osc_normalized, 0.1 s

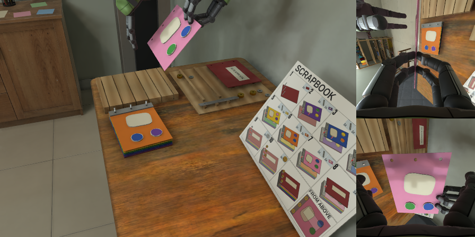R 550 -84 334, 0 70 -71, 0 71 70, 126, tips 18 -101 127, 18 101 130, -18 102 128, -18 -103 128. L 642 -9 366, 0 -71 -71, 0 71 -71, 0, tips 18 6 145, 18 -5 146, -18 -6 146, -18 6 145. Base. Camera 1465 -312 654, -77 25 -59, 31 95 0

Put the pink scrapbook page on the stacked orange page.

[0.000, 0.000, 0.000, 0.000, 0.000, 0.000, -1.00, 0.000, 0.000, 0.000, 0.000, 0.000, 0.000, 0.000, 0.000, 0.000, 0.000, 0.000, 0.000, 0.000, 0.000, 0.000, 0.000, 0.000, 0.000, 1.00, 0.000, 0.000, 0.000, 0.000, 0.000, 0.000, 0.000, 0.000, 0.000, 0.000, 0.000, 0.000, 0.000, 0.000, 0.000]
